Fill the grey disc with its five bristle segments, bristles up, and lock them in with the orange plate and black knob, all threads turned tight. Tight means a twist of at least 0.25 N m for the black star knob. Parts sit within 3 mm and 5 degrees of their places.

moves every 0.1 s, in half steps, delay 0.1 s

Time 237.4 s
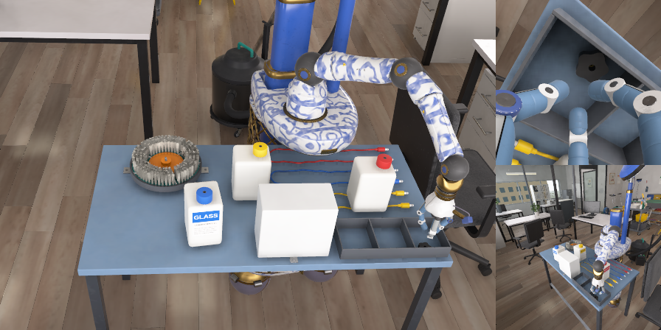C539 R661799547500600500402500480022t500481647i516510646m483509646e632702614

R500532500
R500546500
R499550502
R498536499
R498518499
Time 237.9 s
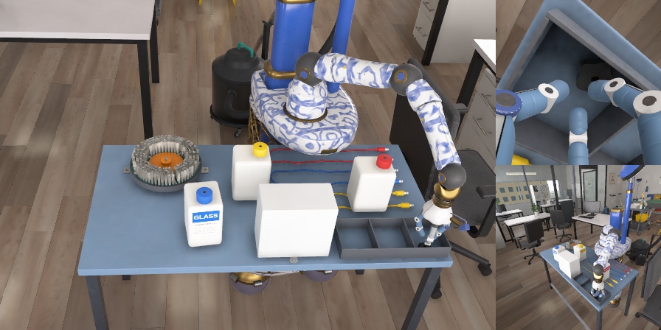C539 R661808547500600500402500480022t500481647i516510646m483509646e633707613

R500508500
hold
R499504507i502501501
R497504513i503501502
R498504522i503501502
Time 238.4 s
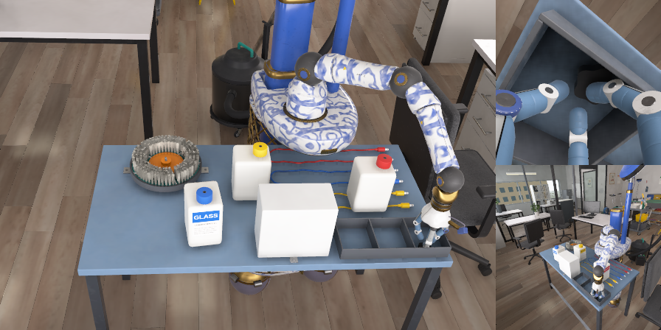C539 R661810547500600500402500480021t500481647i515509645m483509646e633708613

R496504528
R495504532502500501500i500502502
R495506532
R497506526
R497506520i498503501
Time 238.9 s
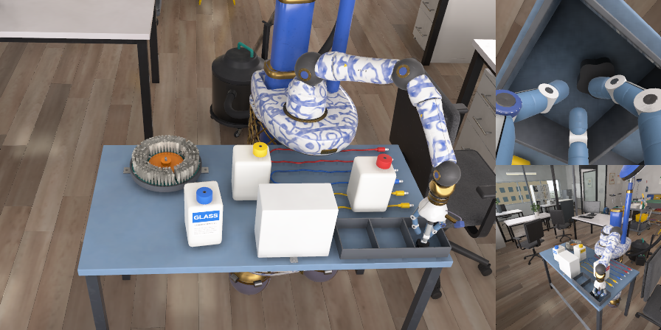C539 R660809553500600499402500480023t500481647i519509647m483509646e634703617

R497498513i497502501
R498490506t500497500i499504500m498501500
R498490496503506500500t500491500i505506500m493504500
R497494490500512500500t500486500i511506499m488507500
R497498488500514500500t500487500i512505499m488507500
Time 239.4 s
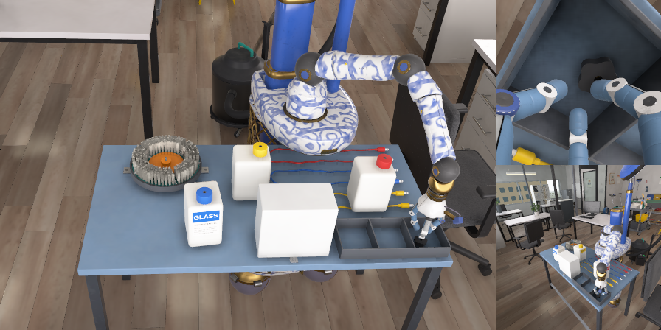C539 R660808555500600500402500481027t500478647i518512648m482510646e634701618

R497496488500514500500
R496496486500514500500
R497498488500514500500
R497498488500514500500
R497498488500512500500
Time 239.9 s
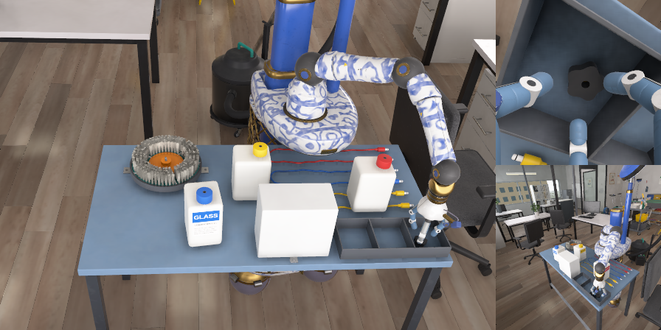C539 R659807552500600500400500494053t500465647i530517647m470517647e634703617

R498498493500508500500
hold
hold
R500500500
R500502500
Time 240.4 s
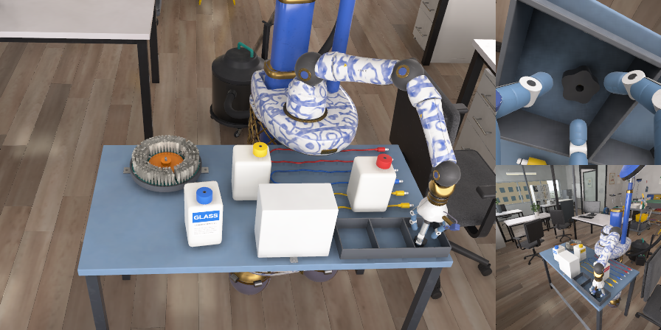C539 R658807550500600500400500501054t500465647i530517647m470517647e634704616

R497516500500498500500
R496530502500496500500t500503500i498499500m502499500
R496528502t500509500i493496500m507496500
R499518502t500513500i490494500m510494500
R500508500t500511500i490494500m510494500
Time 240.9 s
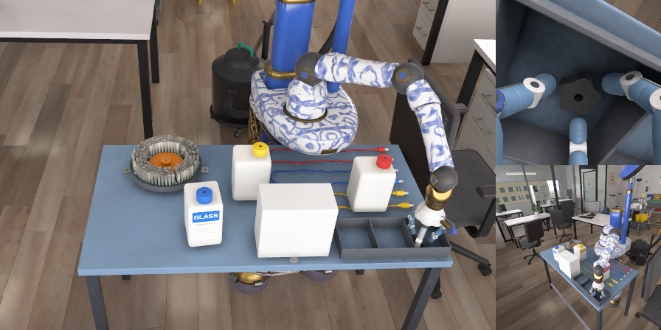C539 R658812550500600500400500499045t500471647i527516647m473515647e634706615

Rt500503499i496498499m504498499
Rt500505497i493495496m505497497
Rt500509495i488492494m509495495
Rt500511496i487491494m510494495
Rt500507498i492493497m505498498
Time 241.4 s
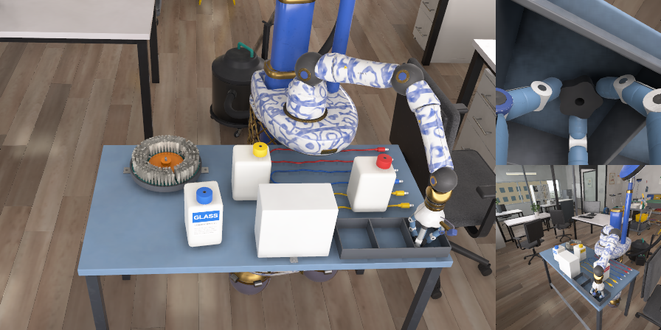C539 R658813550500600500400500499034t500476646i522514646m480511645e634707614

Ri492493496
R500500500
hold
hold
R500490500e502496507
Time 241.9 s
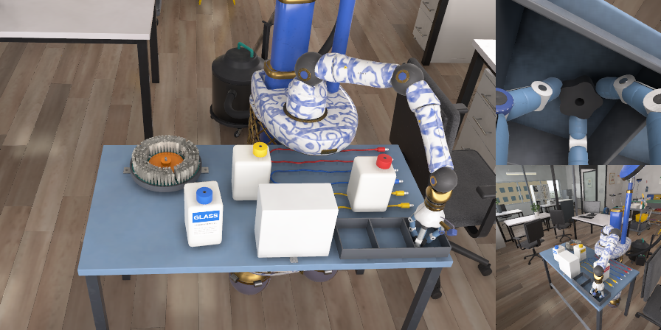C539 R658813550500600500400500499034t500475646i522514646m479512645e634707614

R500476500i493492497e504490511
R499450502
R500426500500498500500
R498404499500486500500
R494388498500472500500t500507497i491492496m505497498
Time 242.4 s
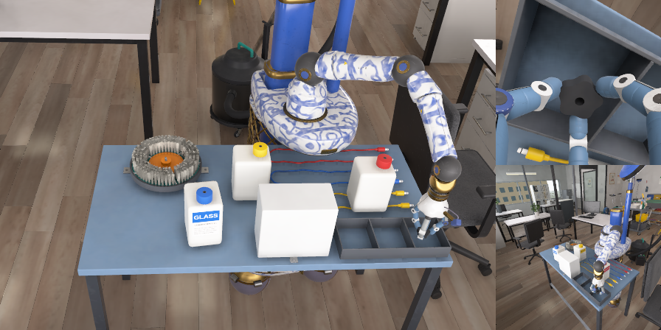C539 R658797550500600500400500495034t500475647i523513646m480512645e633698618

R488376496500464500500t500509496i490491495m507496497
R482374491502462501500t500510496i488490495m508496497
R468378485502462501500t500510496i488490494m509495497
R453386478502462501500
R432402469502460501500
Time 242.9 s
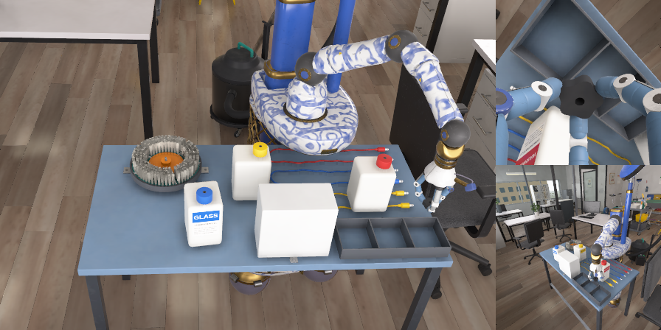C539 R652768548500600499407500464033t500476646i523513646m480512645e625683621

R413422462503460500500
R397452456503462500500e451476474
R386478453500462500500e454486471
R381496457500462500500
R376498463500462500500
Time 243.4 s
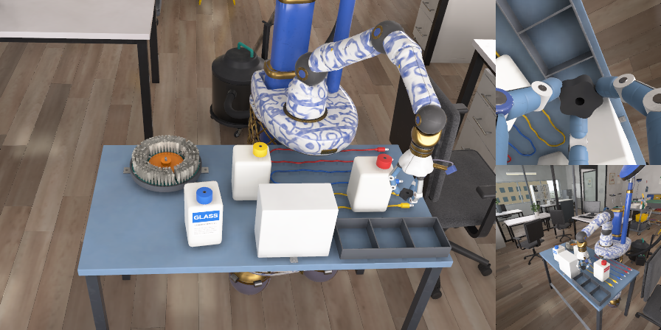C539 R626753536500600500426500433033t500476646i523513646m480512646e612674615

R373500473500462500500
R375500480500462500500
R373500486502462501500
R373498493502460501500
R370500499499460502500
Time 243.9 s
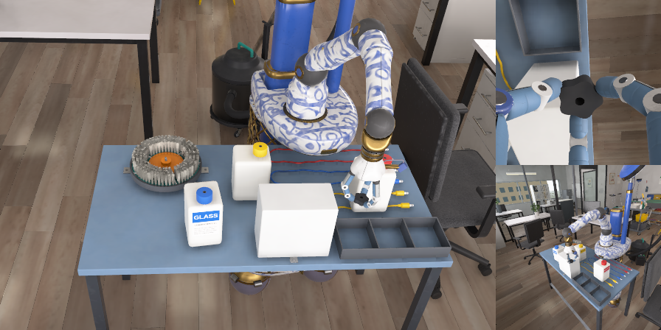C539 R588753530500600500458501409033t500476646i523513646m480512646e593669608

R374500502499462502500e449488490
R373498506500462500500e447492489
R373500512500462500500i488489494m507495497
R371500518500460500500
R375498523500460500500
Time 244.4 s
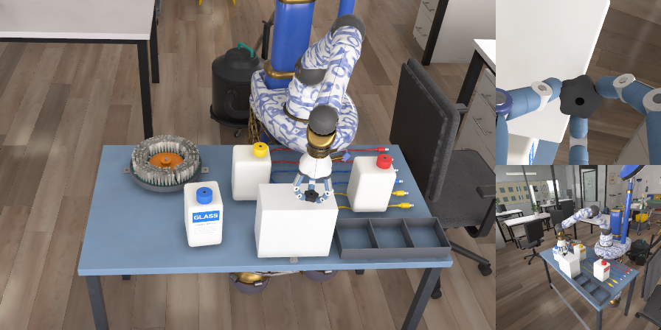C539 R557753531501600500489500401033t500476646i523513646m480511646e580667606

R376498531500462500500
R378500538502462501500
R380500545502460501500
R383498551500460500500
R384498559500462500500
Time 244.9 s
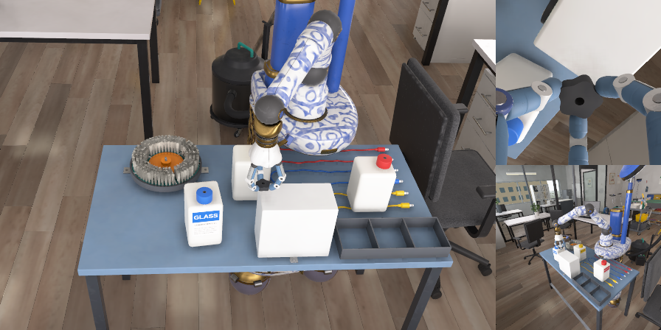C539 R524753541501600500525500403033t500475646i523513646m480511646e564665606

R388500564500462500500
R394500569499462502500e454494520
R395498575499460502500
R399498579500460500500
R403500581500462500500
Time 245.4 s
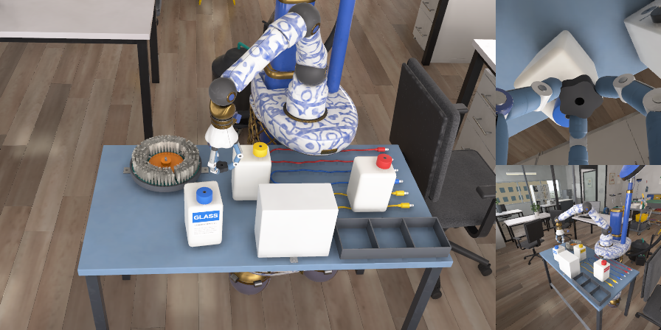C539 R494753559500600499558499419033t500475646i523513646m480511646e549663612

R406500586502462501500
R411498590502462501500
R414498595500460500500
R419500599500460500500t501511495m506496497
R427500605500462500500
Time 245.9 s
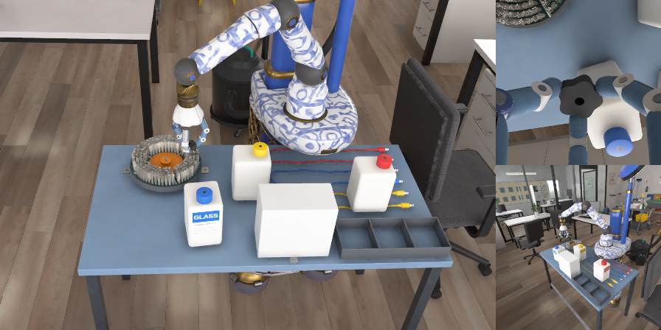C539 R466753586501600500585499448033t500476646i523513646m480511646e533662623

R434502609500462500500
R440512611500462500500
R448528607499462502500e467506532
R458558595500460503500e461516523
R466586575502460501500e449524526
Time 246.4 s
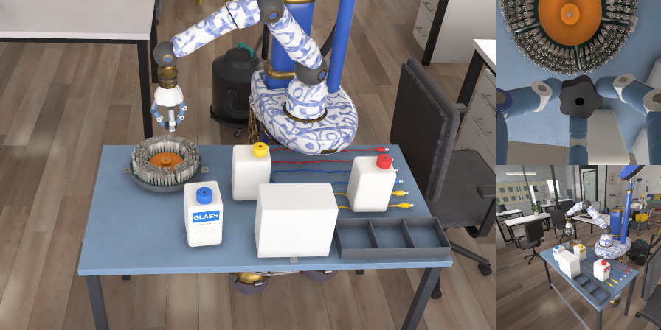C539 R451760614500600500598500481033t500476646i523513646m480511645e522664632

R477606551502462501500e437532537
R488612531500464500500t501510496i487488493e437536544
R496590512500472500500e450532534
R499560502499482502500e467522522
R501528498499490502500e486510512
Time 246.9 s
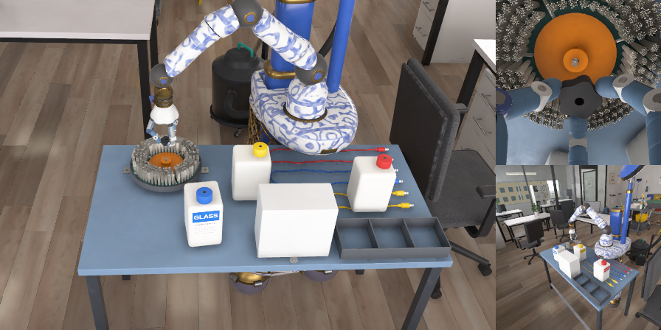C539 R447783622501600501600499508033t500475646i523513646m480511645e509671640

R503508500
Rt501507498i492492496m501499500
hold
R498500499t501508497i491491496
R494514501e489510507
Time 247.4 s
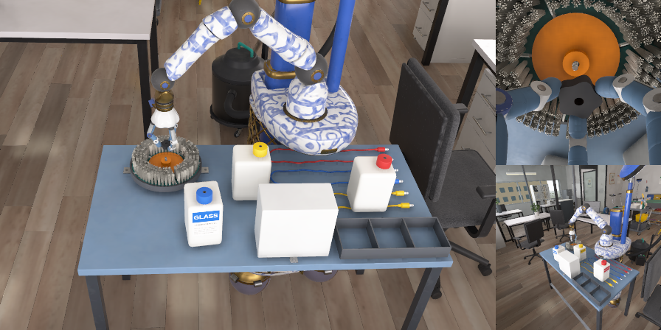C539 R447786622500600500599500511034t500475646i523513646m479511646e507672642

R492530501e479520514
R493544502e472526519
R499552502e469530519
R500544500e476526514
R500530500e485518509
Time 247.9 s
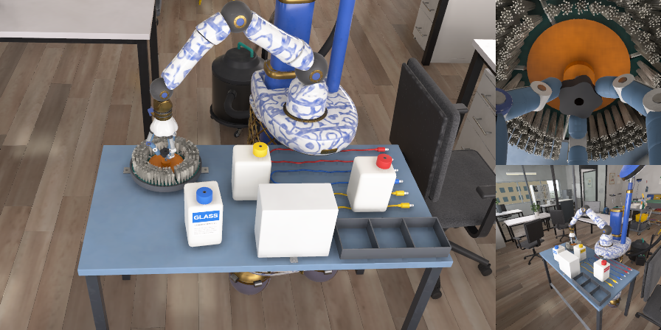C539 R445796623500600500599499511034t500475646i523513646m479512646e502678645

R500518500e491512508
R500512500e494508508
hold
Rt501509497i490490495m504498499
Rt501510496i488489494m505497498
Rt501511496i487489493m507496497
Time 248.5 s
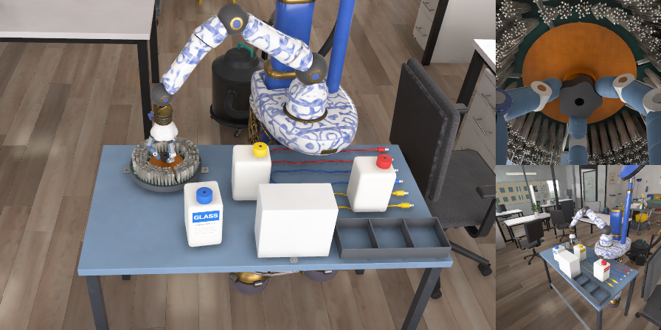C539 R445799623500600500599500510034t500475646i523513646m479511646e499681647

R501502498500508500500
R500502500500548500500t501511496i488489494
R500502500500592500500
R500502500500614500500
R502500501502620501500
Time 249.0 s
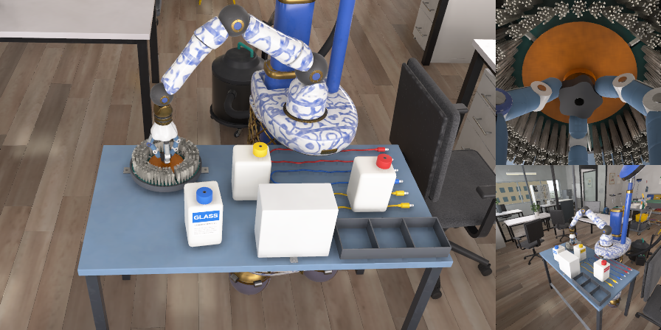C539 R445800623500600500594500466033t500475646i523512646m480511645e500681644

R502500501503620500500
R502500501501620498500
R503500502500620500500
R503500502502620501500t501511496m505497498
R502500501502618501500
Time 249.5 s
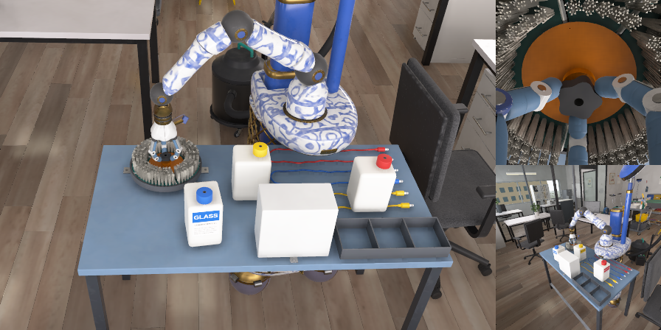C539 R445800623500600500512500401033t500475646i522513646m479511646e503681635

R502500501500618500500
R502500501500620500500
R502500501500620500500
R502498501502618501500
R501498498502618501500
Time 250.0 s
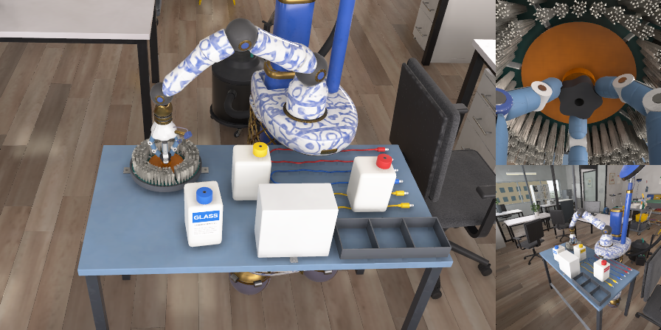C539 R445800623500600500411500454034t500475646i523513646m479512646e507684624

R500500500502616501500e512518459
R500500500500616500500
R500498500502618501500
R500498500502618501500
R498500499502618501500
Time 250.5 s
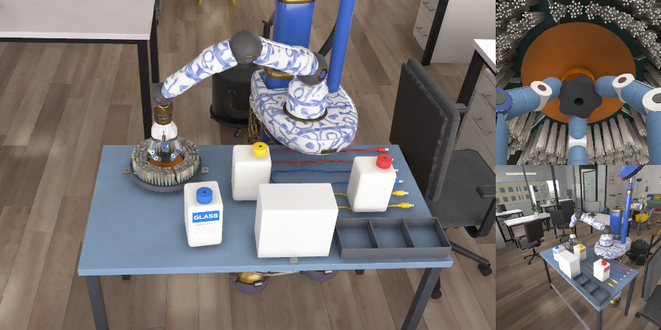C539 R445800623500600500413500549034t500475646i523512646m479511646e509688616

R497498500500618503500
R497498500500618503500
R497498500502618501500
R497498500502618501500e510530472
R496498502502618501500
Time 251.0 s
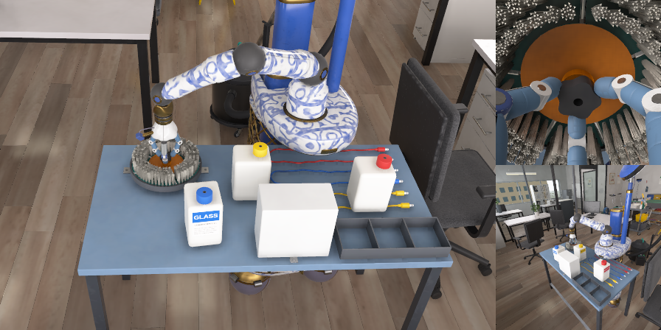C539 R446800623500600500504500600034t500475646i522513646m478511646e512693608

R498498503500618503500
R498498503500618503500
R498498503502618501500
R496498505502618501500t501512495i489488493m507497497e506530479
R498498503502618501500
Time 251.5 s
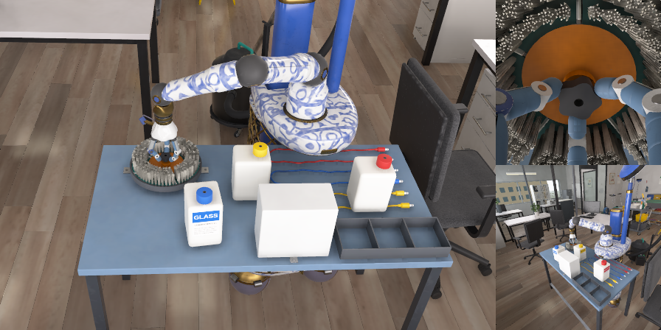C539 R446800622500600500591500542034t500475646i522513646m478511646e515700602

R498498503502610501500
R499498504500570500500i490488494
R499498504500526500500
hold
hold
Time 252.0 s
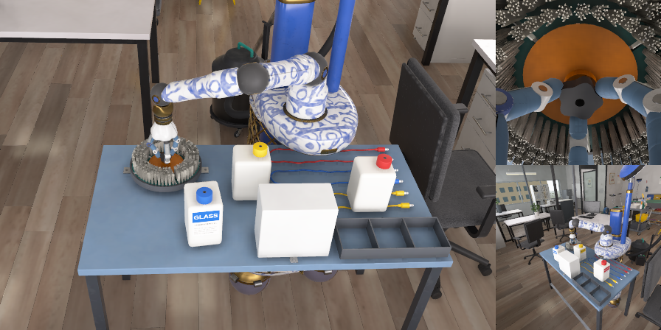C539 R445800622500600500598500479034t500476646i522514646m479512646e516705599

R500500503t500508497i491491496m505497498
R502500501t500503499i497497499m502499500
R502500501t500499500i501500500m499500500
R502500501500492500500t500499500i501501500m499501500
R502500501500452500500t500498500i502501500m498501500
R502500501501410498500t500498500i502501500m498502500e495488509
R502500501501390498500t500496500i503501500m496502500
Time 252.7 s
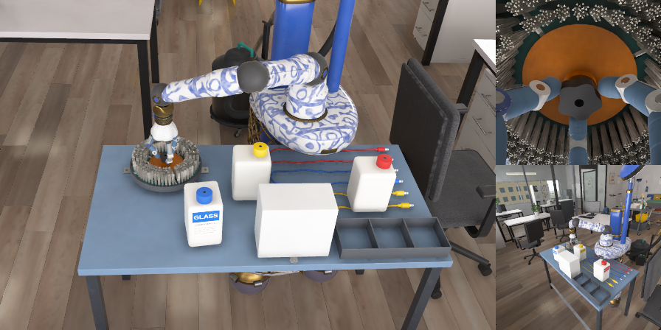C539 R445800622500600500600500503038t500474646i524515646m477513646e516704600

R500500500500386500500i502501500
R500498500498386499500i501500500m498501500
R500500500498386499500t500498500i501500500m499501500e492480517
R499500502500386500500m499501500
R502500501500388500500i501500500
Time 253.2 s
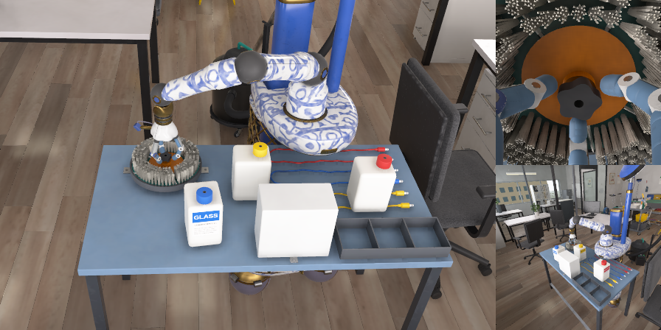C539 R445800622500600500546500589045t500470646i527516646m474515646e514698604

R502498501498386499500t500499500
R500500500500386497500
R500500500500386500500
R500498500500386500500
R502498501498386499500e491482524
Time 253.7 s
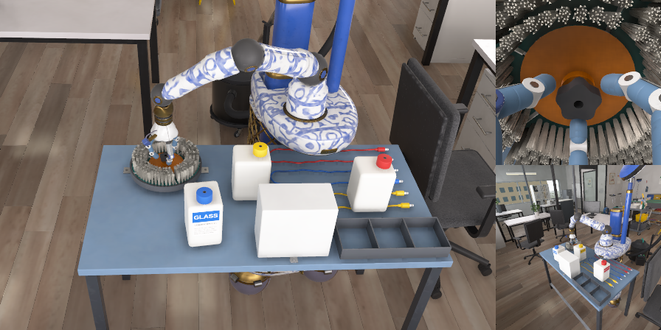C539 R445800623499600500445500584047t500468646i527516646m473516646e511692611

R500500500498386499500
R500500500498386499500
R500498500501388498500
R500500500500388500500
R500500500498386499500
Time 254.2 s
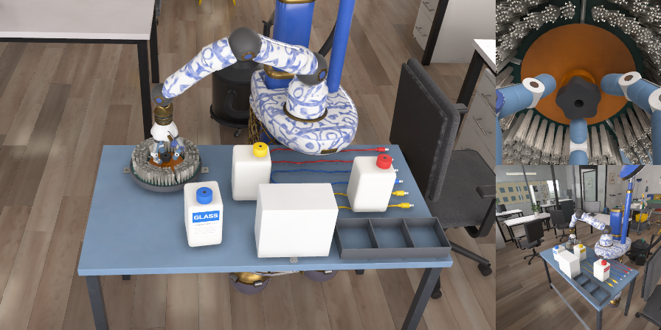C539 R445800623500600500400500493047t500468646i527516646m473516646e509687618

R500500500498386499500
R500498500498386499500
R500498500500386500500
R500498500500386500500
R500500500500386497500
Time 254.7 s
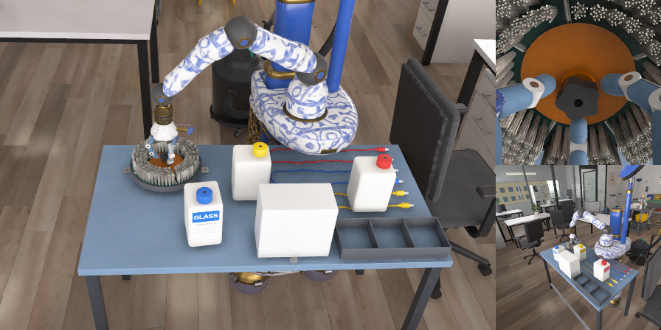C539 R445800623499600500458500409047t500468646i527516646m473516646e505682628

R500500500500386497500
R500500500498388499500
R500500500497388500500e492496529
R500500500499386502500
R501500498500386500500
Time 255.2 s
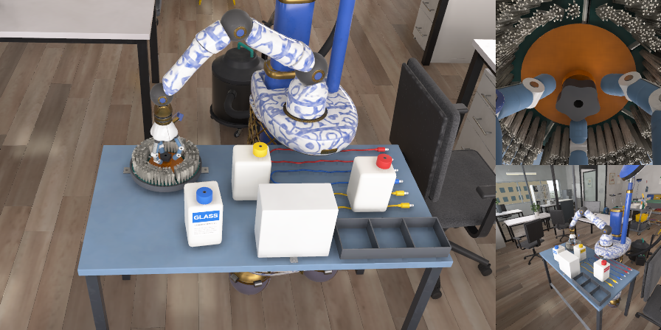C539 R445800623500600500558500419047t500468646i527516646m473516646e502681637

R500498500498386499500
R500500500498388499500
R502500501498388499500
R501500498500394500500t500502500i498499500m502499500e481508559
R500498500500432500500t500504500i496498500m503498500
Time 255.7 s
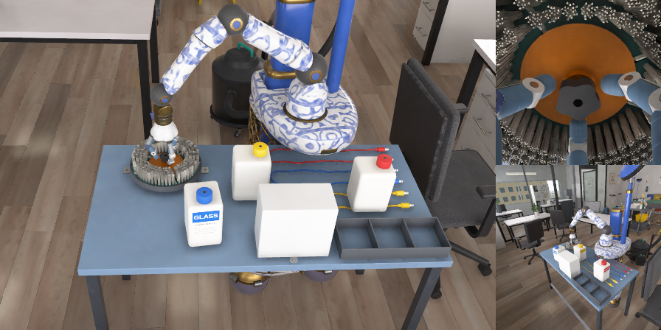C539 R445800623500600500599499511047t500468646i527516646m473516646e499681646

Rt500504500e492506529
R501500498t500504500i496498500m503498500
Rt500504500i496498500m503498500e497504513
Rt500504500i496498500m503498500
R500500500500508500500t500499500i501500500m503498500e496504512
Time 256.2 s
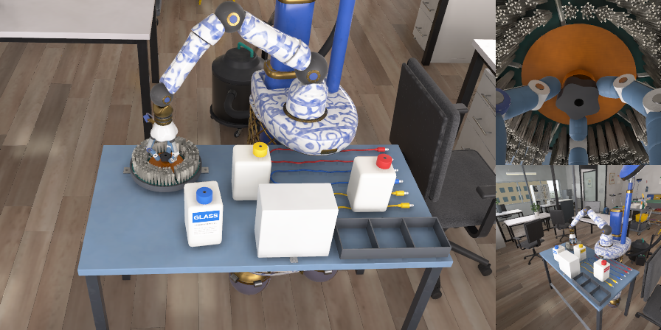C539 R445800623500600501595500530037t500473647i523514647m477513646e497683655

R501500498500548500500i501500500m504498501e499500502
R500502500500590500500t500504499i495497498m503498499
R500500500502612501500t500509498i490494497m507495497
R500500500502616501500t500512496i485492494m512492494
R500500500502614501500t500512495i484492493m513492493
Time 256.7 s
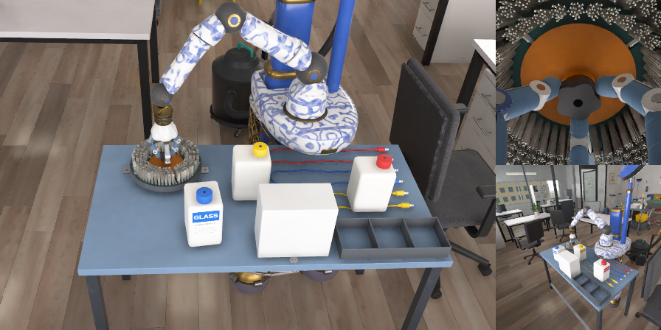C539 R445800623500600500589500455034t500474647i522512647m479513646e498682650

R500500500502614501500
R500498500500616500500t500511496
R500498500500614500500
R500500500502614501500
R502498501502614501500
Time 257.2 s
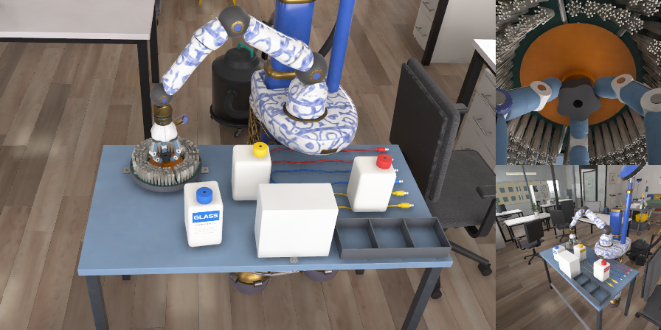C539 R445800623500600500514500401034t500475646i522512646m479513646e500681643

R502498501502614501500
R502500501500614500500
R501500498500614500500
R501498498503614500500
R501498498503614500500
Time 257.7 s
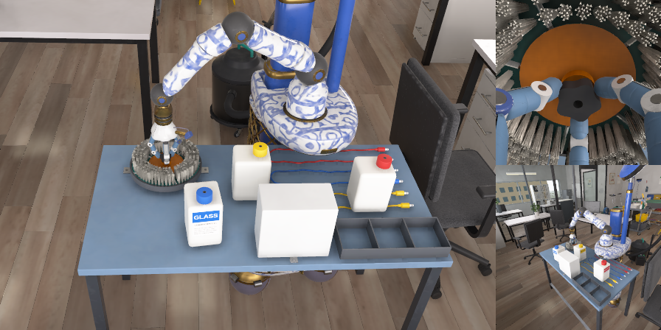C539 R445800623500600500420500440034t500475646i522513646m479513646e503682633

R502500501502614501500
R502500501502614501500
R502498501502616501500
R501498498502616501500
R501500498502614501500
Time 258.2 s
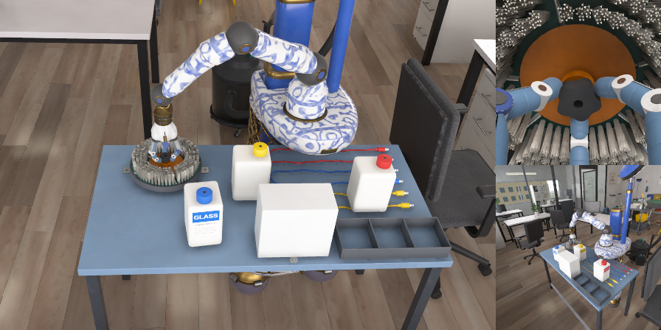C539 R445800623500600500409500542034t500475646i522513646m479513646e506684623

R501498498502614501500
R500498500502614501500
R500500500502614501500
R500500500502614501500
R501498498502614501500i485493494m513493495
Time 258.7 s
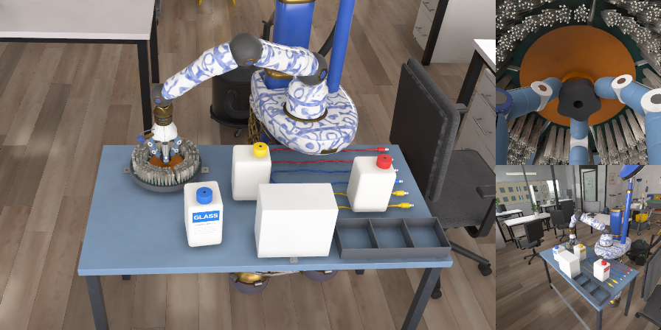C539 R445800623500600500492500600034t500476646i522513646m479513646e510689614

R501498498502614501500
R500498500500614500500
R500500500500614500500
R500500500502614501500
R500498500502616501500e515532468
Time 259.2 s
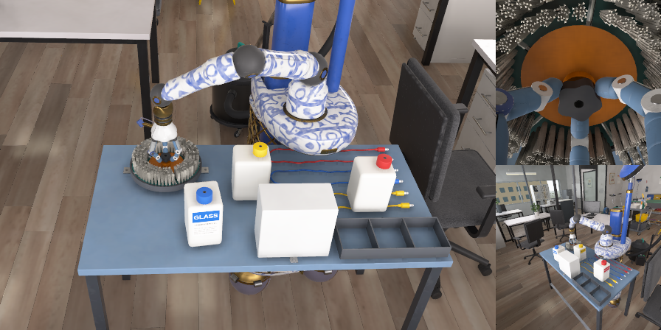C539 R445801622500600500584500555034t500476646i522513647m479514647e512695607

R500498500502616501500
R501498498502606501500
R500498500499566502500
R500498500500526500500
Rt500509496i486494494m510494495
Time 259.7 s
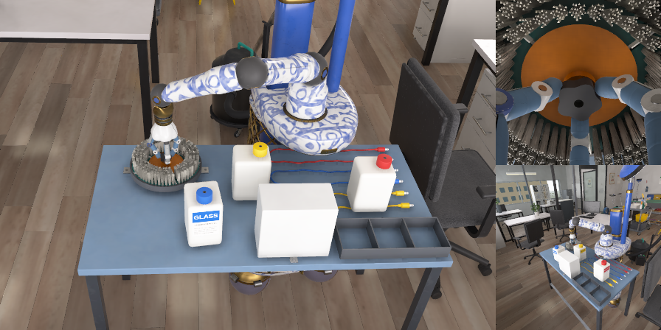C539 R445801622500600500597500475034t500476646i522513647m480514646e515701602

Rt500507497i488495495m509496496
Ri487495495m509495496
Rt500509496i486494494m511494495
Rt500507497i488495495m509495496
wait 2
R501496498t500504499i494497498m505498498
Rt500501500i499500500m501500500
Rt500499500i501501500m499501500
R500498500500492500500t500499500i501501500m498501500
R500498500500452500500t500498500i501501500m498501500
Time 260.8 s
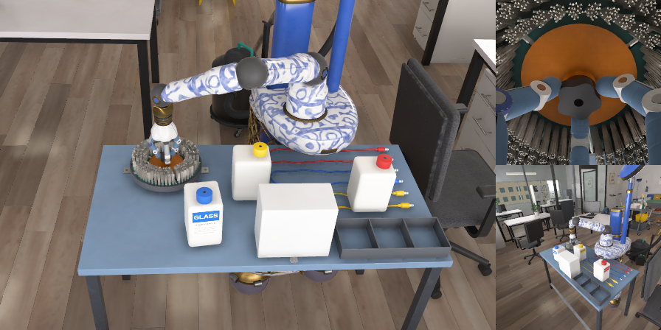C539 R446800622500600500597500474037t500474647i524514647m479514647e515701602

R500498500500408500500t500498500i502501500m497501500
R500500503498388499500t500495500i504502500m495502500e495480516
R500500503498384499500m496501500
R500500500498384499500
R500498500500384500500
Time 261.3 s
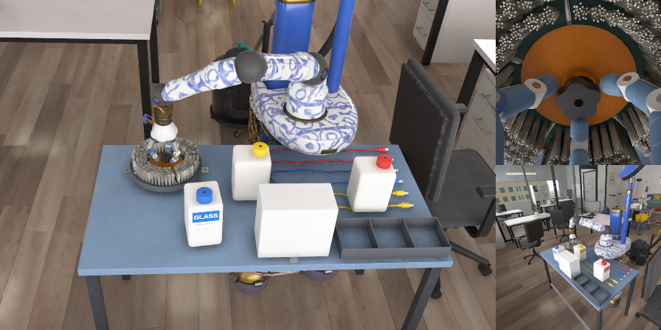C539 R446800622500600500587500550046t500469647i527516647m474516647e513697605

R500500500500382500500m499500500
R502500501498382499500
R500498500498382499500
R500498500500384500500
R500500500500384500500
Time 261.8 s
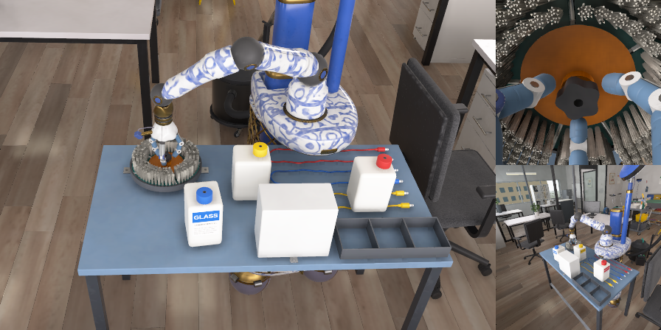C539 R445800623500600500496500600048t500468647i528517647m473516647e511690612

R500500500498384499500
R500500500500386497500
R500498500498384499500
R500500500498384499500
R502500501498384499500e490488528
